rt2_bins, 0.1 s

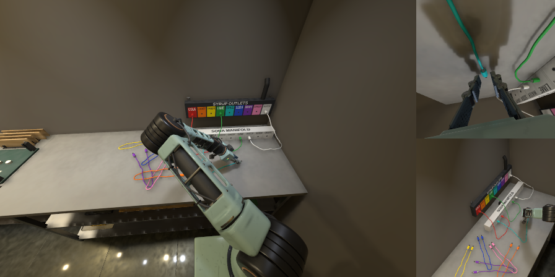R 535 -92 40, 18 -62 -76, 96 28 1, 30. Base. Head -4 44. Camera 2 129 756, 72 -5 -69, -7 -100 0

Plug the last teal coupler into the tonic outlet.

0 128 128 125 128 128 128 200 128 128 128 128 128
